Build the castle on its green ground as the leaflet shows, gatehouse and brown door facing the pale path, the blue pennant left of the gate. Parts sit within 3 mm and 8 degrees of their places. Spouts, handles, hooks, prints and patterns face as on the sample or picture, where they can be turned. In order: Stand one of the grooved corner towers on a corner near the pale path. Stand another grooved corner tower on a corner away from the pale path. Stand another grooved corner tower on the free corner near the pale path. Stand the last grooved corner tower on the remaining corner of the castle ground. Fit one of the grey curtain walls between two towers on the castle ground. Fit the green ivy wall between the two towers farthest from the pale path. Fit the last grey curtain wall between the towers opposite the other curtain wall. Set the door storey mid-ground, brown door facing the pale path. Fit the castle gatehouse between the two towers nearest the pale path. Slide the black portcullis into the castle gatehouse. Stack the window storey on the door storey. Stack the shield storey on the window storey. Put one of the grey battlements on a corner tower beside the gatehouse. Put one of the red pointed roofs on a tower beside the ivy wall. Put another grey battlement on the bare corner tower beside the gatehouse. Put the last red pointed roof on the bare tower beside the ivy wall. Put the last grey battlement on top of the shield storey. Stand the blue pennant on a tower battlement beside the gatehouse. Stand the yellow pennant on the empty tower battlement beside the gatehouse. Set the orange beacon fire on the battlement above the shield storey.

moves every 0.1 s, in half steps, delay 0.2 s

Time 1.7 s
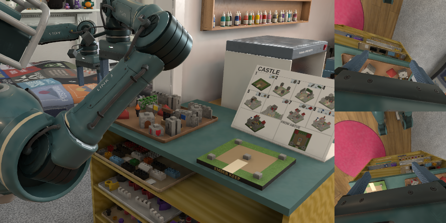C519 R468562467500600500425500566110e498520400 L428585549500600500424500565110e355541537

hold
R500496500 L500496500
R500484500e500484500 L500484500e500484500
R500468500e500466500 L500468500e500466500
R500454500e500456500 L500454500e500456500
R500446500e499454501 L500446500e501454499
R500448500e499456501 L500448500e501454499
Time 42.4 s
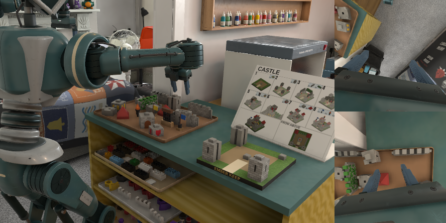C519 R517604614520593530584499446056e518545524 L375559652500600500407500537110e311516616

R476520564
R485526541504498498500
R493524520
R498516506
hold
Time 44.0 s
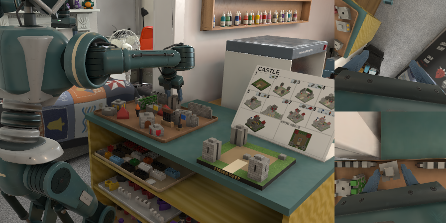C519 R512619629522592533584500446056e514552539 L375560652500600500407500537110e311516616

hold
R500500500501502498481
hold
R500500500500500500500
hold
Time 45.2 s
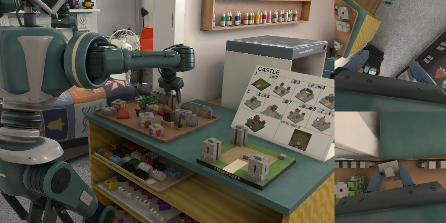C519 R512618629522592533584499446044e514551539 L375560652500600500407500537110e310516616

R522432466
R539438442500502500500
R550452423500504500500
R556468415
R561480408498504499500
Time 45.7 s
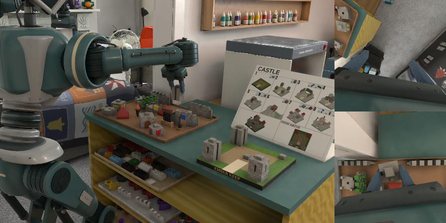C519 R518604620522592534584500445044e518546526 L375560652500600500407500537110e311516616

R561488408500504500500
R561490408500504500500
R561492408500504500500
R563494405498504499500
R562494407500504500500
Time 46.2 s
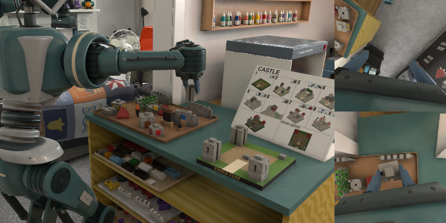C519 R534600596524591533582500442044e520548500 L375560652500600500407500537110e311516616

R562494407500504500500
R562494407500504500500
R562494407498504499500
R562492407500504500500
R561492408500504500500e474516447
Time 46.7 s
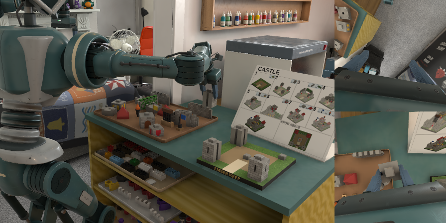C519 R550598571524592532580500440044e514551480 L375560652500600500407500537110e311516616

R562492407500506500500e474520454
R562494407
R562494407500504500500
R562494407498504499500
R561492408498504499500
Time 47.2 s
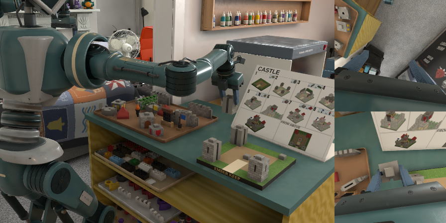C519 R566596546525592531578500437044e508555468 L375559652500600500407500537110e311516616

R562492407498504499500e489508485
R562494407500506500500e495512494
R561496408
R561498408500504500500
R559508407498504499500
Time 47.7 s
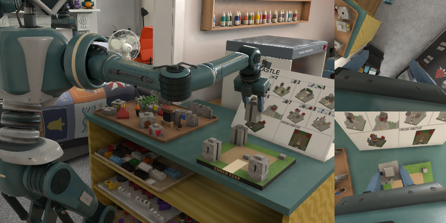C519 R583595521526592530575501434044e506557465 L375559652500600500407500537110e311516616

R559518412498504499500
R552536424498504499500
R540552440
R525558466
R511554485
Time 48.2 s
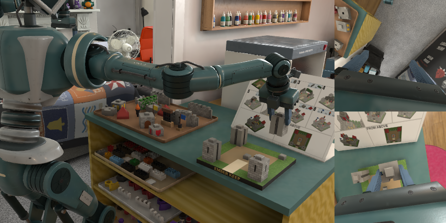C519 R597600499527592529573501432044e509555469 L375560652500600500407500537110e311516616

R502540497
R500526500
hold
hold
hold
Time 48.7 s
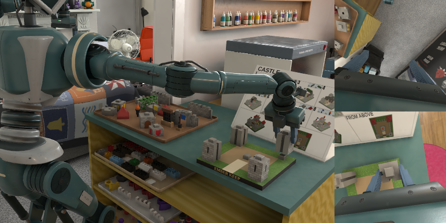C519 R599611495527592529573500432044e510555471 L375560652500600500407500537110e311516616

hold
R500500500
R498504499
R497508500
R497510500e497512498
R498510499503502500500e498510496
R500510500
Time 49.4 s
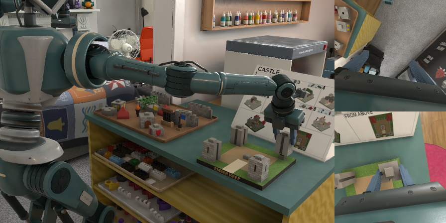C519 R599612496527592529573500432044e510556471 L375560652500600500407500537110e311516616

R498510499500500500500
R500510500
R500512500
R500510500
R500510500
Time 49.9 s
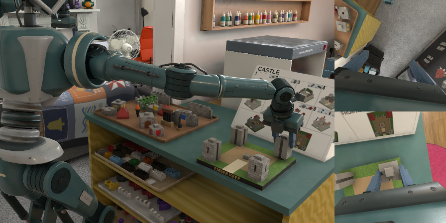C519 R599616495527592529573500431044e510557471 L375560652500600500407500537110e311516616

R500510500
R500508500
R500504500
hold
R500502500
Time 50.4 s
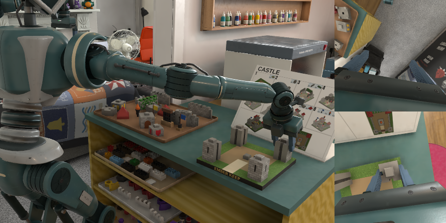C519 R599618496527592529573500431044e510557471 L375560652500600500407500537110e311516616

hold
R500502500500500500510
R500502500500500500509
hold
hold
R500498500
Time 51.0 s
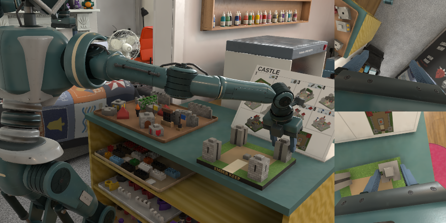C519 R599618496527592529573500431053e510557471 L375560652500600500407500537110e311516616

R500490500
R500478500
R499460502
R496442505
R486436522497492500500
R476440544496484502473
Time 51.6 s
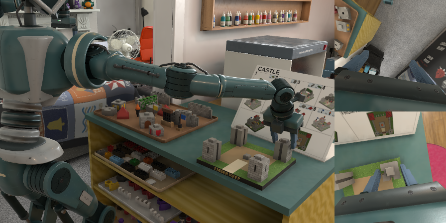C519 R599612496527592529573500431053e509556470 L375560652500600500407500537110e311516616

R464456568494474505500
R456474582493468507500
R453490589492464504500
R451498588492464504500e509500519
R451504588492464504500e512500524
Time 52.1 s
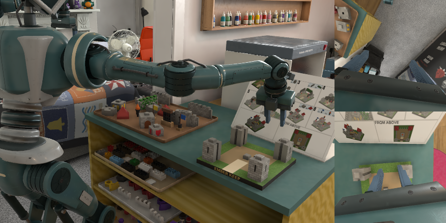C519 R590600511518594529585500447029e510554471 L375560652500600500407500537110e311516616

R451508588492464504500
R451510585490464503500
R451510585490464503500
R452510587490464503500
R452510587490464503500
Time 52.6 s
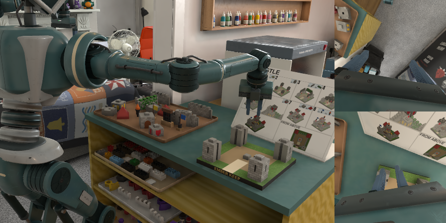C519 R578602535506596525598499478026e514552478 L375560652500600500407500537110e311516616

R454508585490464500500
R452508587491464499500
R454510585491464499500
R455510586491464499500
R455508586491464499500
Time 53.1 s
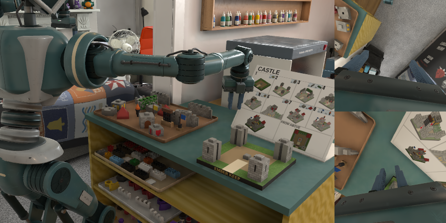C519 R565604557498599517599500512026e518549492 L375560652500600500407500537110e311516616

R454508585491464499500
R455508583491464496500
R455508586491464496500e500486586
R457508587491464496500
R456508584494464495500
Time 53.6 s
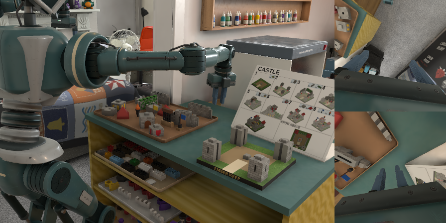C519 R553606580496600507590500544026e520547513 L375560652500600500407500537110e310516616

R458514578494468495500
R463516572494470495500
R470524559495476496500
R480530542498484496500
R489528522
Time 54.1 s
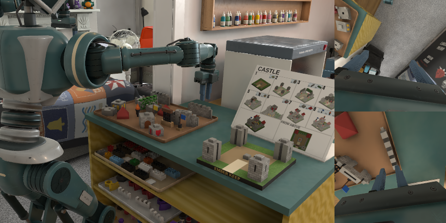C519 R543610601499600499573501569026e516547533 L375560652500600500407500537110e310516616

R497520508
R500510503
hold
R500500500
hold
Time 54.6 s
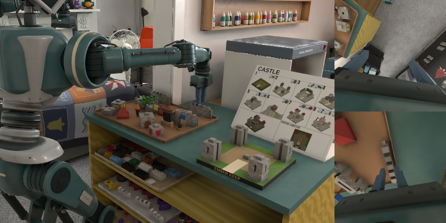C519 R541615606500600499569501572026e515549537 L375560652500600500407500537110e310516616

hold
R500506500500498500500
R497514500
R497524500
R499530502
R500530500
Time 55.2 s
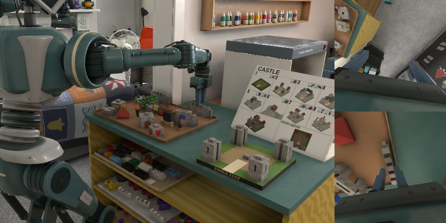C519 R540618606500600499569501573026e515550537 L375560652500600500407500537110e310516616

R500524500
R500516500
R500512500
hold
hold
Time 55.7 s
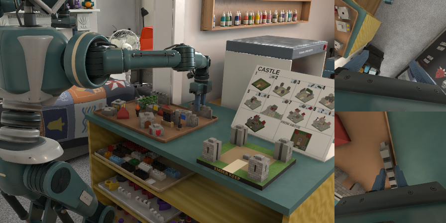C519 R540624606500600499569501573026e514552538 L375560652500600500407500537110e310516616

R500500500502500501483
hold
hold
hold
R500498500
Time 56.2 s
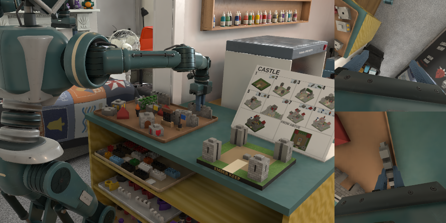C519 R540624606500600499569500573016e514552538 L375560652500600500407500537110e310516616

R500490500
R501478498
R505458486500502500500
R511442471498508499500
R520436448500518500500
R528442424499528502500
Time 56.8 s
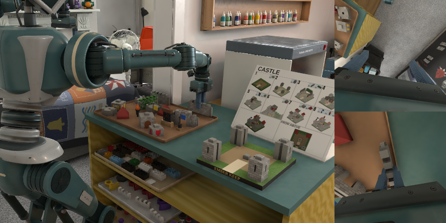C519 R541618604500600499570500572016e516549534 L375560652500600500407500537110e310516616

R532454407499534502500
R534466401500536500500
R538476396500536500500
R539480395499538502500
R539482395499538502500
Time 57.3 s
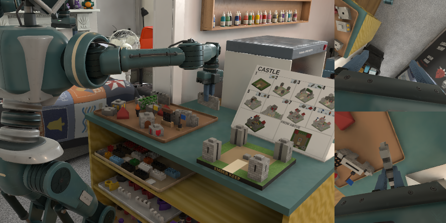C519 R549605582500600500587500550016e520546511 L375560652500600500407500537110e310516616

R537484394498538499500
R536484395498538499500
R538484396500538500500
R539484395500538500500
R538484396500538500500
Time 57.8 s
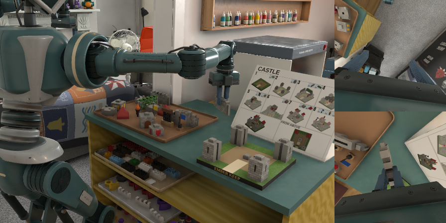C519 R559601554500600499599500517016e518549489 L375560652500600500407500537110e310516616

R538482396499538502500
R537484394497538500500e480518459
R538484396498536499500e481518464
R538484396498536499500e485516469
R538484396500538500500e488512476
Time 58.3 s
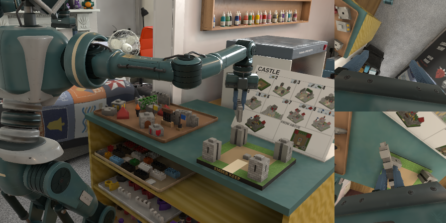C519 R569596523499600499598501478016e513553476 L375560652500600500407500537110e311516616

R537486394500538500500
R538488396498538499500
R538494396498538499500
R536508402498534499500
R531520412498530499500
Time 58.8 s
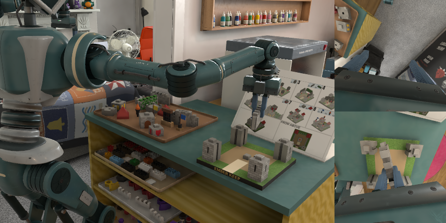C519 R578593498499600499586501449016e511555472 L375560652500600500407500537110e311516616

R524534436498522499500
R516540460498514499500
R508534481
R504524495
hold
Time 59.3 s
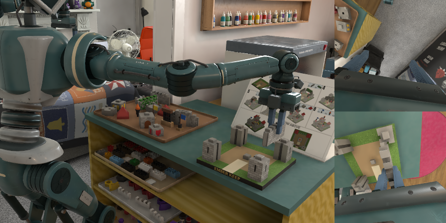C519 R584600480499600499573500432016e511554472 L375560652500600500407500537110e311516616

R500504500
hold
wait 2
R499502502
R499506502503500500500
R497508500
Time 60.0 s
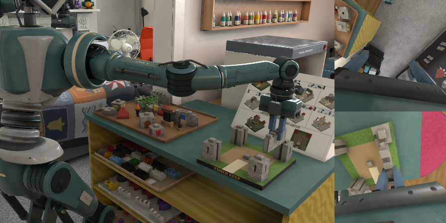C519 R584603480499600499573500432016e511555472 L375560652500600500407500537110e311516616

R497510500503502500500
R497510500
R498510499
R500510500
R500512500e502506501
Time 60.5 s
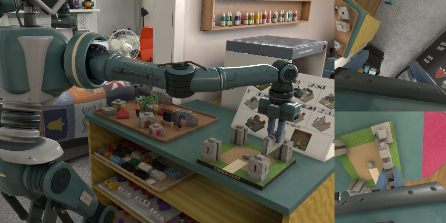C519 R584606480499600501573501431016e510555470 L375560652500600500407500537110e311516616

R500512500e502508501
R500510500
R500510500
R500510500
R500512500
